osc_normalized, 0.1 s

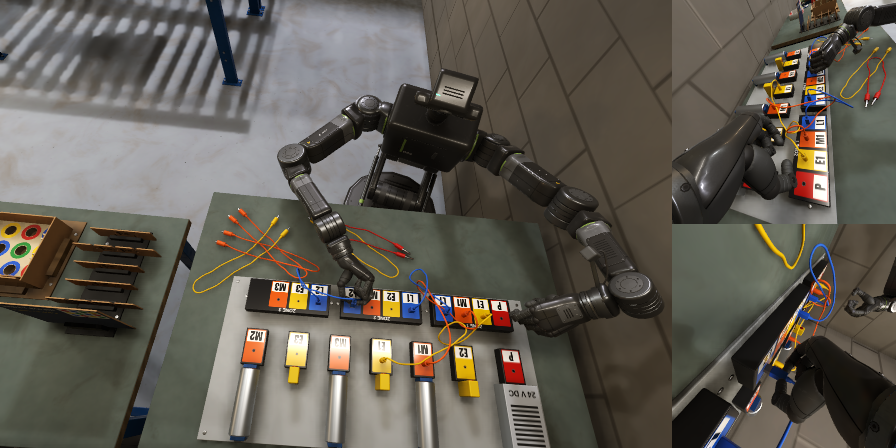R 767 -63 888, 92 15 -35, -20 97 -11, 3, tips 20 34 107, 18 58 108, 7 45 63, -10 44 56, -22 42 51. L 659 322 984, -19 -19 -96, -71 71 0, 12, tips 17 -27 107, 18 -66 108, 7 -44 74, -10 -40 66, -21 -39 59. Base. Camera 1004 -104 1742, -47 -9 -88, -32 94 8

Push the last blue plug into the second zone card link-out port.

[0.003, -0.004, -0.023, 0.000, 0.000, 0.000, 1.00, 0.005, 0.019, -0.013, 0.005, -0.016, -0.013, 0.000, 0.000, 0.000, 0.000, 0.000, 0.000, 0.000, 0.000, 0.000, 0.000, 0.000, 0.000, 0.000, 0.000, 0.000, 0.74, 0.000, 0.000, 0.000, 0.000, 0.000, 0.000, 0.000, 0.000, 0.000, 0.000, 0.000, 0.000, 0.000, 0.000, 0.000, 0.000, 0.000, 0.000]
